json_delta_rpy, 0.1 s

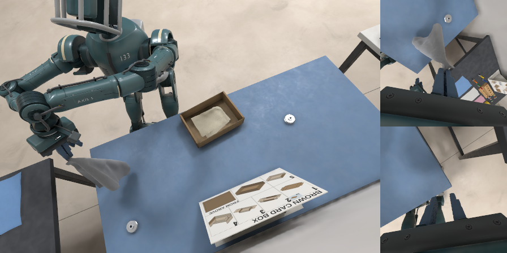R 431 -231 932, 0 0 -100, 9 -100 0, 28. L 563 -32 1210, 30 -17 -94, 81 -47 34, 3. Base. Camera 724 438 1776, -41 -12 -90, -5 99 -11

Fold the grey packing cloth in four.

{"left": {"position": {"x": 0.8, "y": 0.5, "z": -0.7}, "rotation": {"roll": 0.9, "pitch": -0.5, "yaw": -2.5}, "grip": 0.04}}
